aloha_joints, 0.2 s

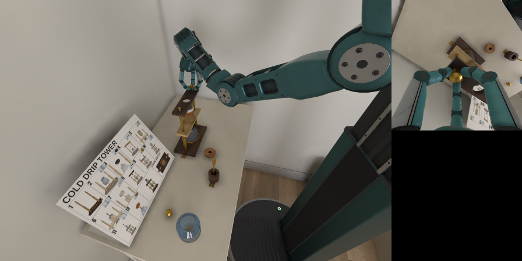R joints 46 50 72 -29 -93 -139, 442 -445 1015, 1 1 -100, 9 100 1, 22, tips 0 -20 152, 16 9 152, -17 10 152. Torso joints 698. Base. Camera 351 324 1474, 9 -71 -70, -100 -5 -7
[0.800, 0.871, 1.250, -0.499, -1.617, -2.434, 0.15, 0.000, -0.020, 0.152, 0.016, 0.009, 0.152, -0.017, 0.010, 0.152, 0.698, 0.000, 0.000, 0.000]

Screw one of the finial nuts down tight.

[0.770, 0.981, 1.010, -0.690, -1.771, -1.996, 0.05, 0.000, -0.007, 0.147, 0.001, 0.001, 0.144, -0.003, 0.002, 0.144, 0.698, 0.000, 0.000, 0.000]
